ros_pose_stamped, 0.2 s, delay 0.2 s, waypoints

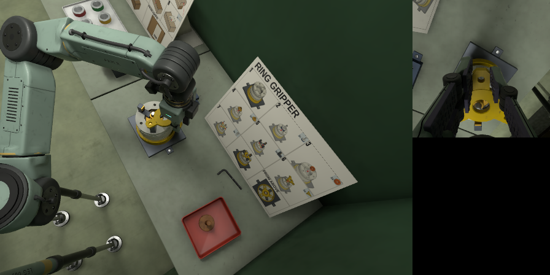R 636 51 180, 1 -1 -100, -80 -59 0, 21. Base. Camera 537 -190 760, 24 27 -93, 90 -42 11
pose: {position: {x: 0.6357, y: 0.0512, z: 0.1799}, orientation: {x: 0.893, y: -0.450, z: 0.008, w: 0.001}}
gripper: {position: 0.0214}
base: {forward: 0.0000, left: 0.0000, turn_left: 0.000}

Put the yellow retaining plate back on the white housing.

pose: {position: {x: 0.6132, y: 0.0920, z: 0.1694}, orientation: {x: 0.890, y: -0.456, z: 0.001, w: -0.001}}
gripper: {position: 0.0000}
base: {forward: 0.0002, left: -0.0001, turn_left: -0.001}
